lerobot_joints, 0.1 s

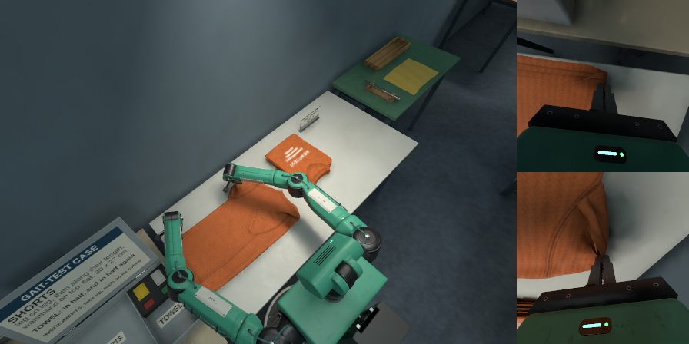R joints 80 9 -92 38 -109 75 -93, 839 -173 840, 21 -18 -96, 81 58 6, 4. L joints 86 20 -111 45 -92 77 116, 789 298 822, 1 27 -96, 100 -3 0, 2. Torso joints 616. Base. Camera 49 278 2240, 44 -35 -82, -67 -74 -4
{"right_j1.pos": 80.4, "right_j2.pos": 9.5, "right_j3.pos": -92.3, "right_j4.pos": 38.2, "right_j5.pos": -108.7, "right_j6.pos": 74.9, "right_j7.pos": -92.6, "right_grip.pos": 3, "left_j1.pos": 85.9, "left_j2.pos": 19.9, "left_j3.pos": -111.0, "left_j4.pos": 45.5, "left_j5.pos": -91.5, "left_j6.pos": 77.3, "left_j7.pos": 116.5, "left_grip.pos": 2, "t1.pos": 615.9, "forward.pos": 0.0, "left.pos": 0.0, "turn_left.pos": 0.0}

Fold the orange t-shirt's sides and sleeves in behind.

{"right_j1.pos": 82.1, "right_j2.pos": 12.0, "right_j3.pos": -91.9, "right_j4.pos": 43.7, "right_j5.pos": -108.8, "right_j6.pos": 76.8, "right_j7.pos": -86.7, "right_grip.pos": 3, "left_j1.pos": 87.8, "left_j2.pos": 22.0, "left_j3.pos": -111.2, "left_j4.pos": 50.1, "left_j5.pos": -92.2, "left_j6.pos": 77.4, "left_j7.pos": 118.4, "left_grip.pos": 0, "t1.pos": 616.1, "forward.pos": 0.1, "left.pos": -0.1, "turn_left.pos": 0.0}
